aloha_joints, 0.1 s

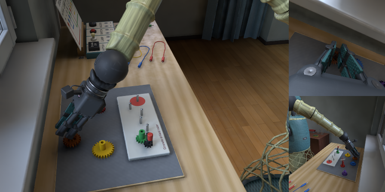R joints 126 10 40 95 81 32 79, 898 50 74, 60 15 -78, 24 -97 0, 16. Torso joints 497. Camera 701 621 619, -4 -79 -61, -100 4 0
[2.199, 0.179, 0.702, 1.663, 1.417, 0.558, 1.375, 0.14, 0.497]

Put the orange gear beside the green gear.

[2.256, 0.207, 0.712, 1.742, 1.416, 0.571, 1.389, 0.08, 0.497]
